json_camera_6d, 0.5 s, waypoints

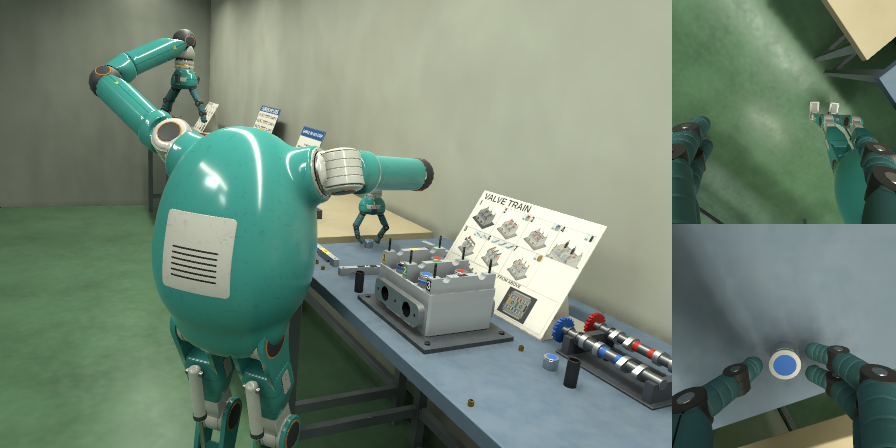R 114 50 1940, -7 97 24, -100 -5 -8, 38, tips 0 -28 146, 12 27 147, -12 27 147. L -495 -352 1854, -7 97 24, 93 15 -33, 126, tips 0 75 145, 12 -74 147, -12 -74 147. Base. Camera 1400, 7 -97 -24
{"right": {"position": [0.114, 0.050, 1.940], "rotation": [0.069, 0.241, -0.968, -0.995, -0.048, -0.083], "gripper": 0.038, "thumb": [0.000, -0.028, 0.146], "index": [0.012, 0.027, 0.147], "middle": [-0.012, 0.027, 0.147]}, "left": {"position": [-0.495, -0.352, 1.854], "rotation": [0.356, -0.204, 0.912, 0.932, 0.151, -0.330], "gripper": 0.126, "thumb": [0.000, 0.075, 0.145], "index": [0.012, -0.074, 0.147], "middle": [-0.012, -0.074, 0.147]}, "base": [0.000, 0.000, 0.000]}

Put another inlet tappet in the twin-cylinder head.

{"right": {"position": [0.115, 0.050, 1.940], "rotation": [0.069, 0.241, -0.968, -0.995, -0.048, -0.083], "gripper": 0.021, "thumb": [0.000, -0.017, 0.145], "index": [0.012, 0.018, 0.146], "middle": [-0.012, 0.018, 0.146]}, "left": {"position": [-0.495, -0.351, 1.854], "rotation": [0.356, -0.204, 0.912, 0.932, 0.151, -0.330], "gripper": 0.126, "thumb": [0.000, 0.075, 0.145], "index": [0.012, -0.074, 0.147], "middle": [-0.012, -0.074, 0.147]}, "base": [0.000, 0.000, 0.000]}
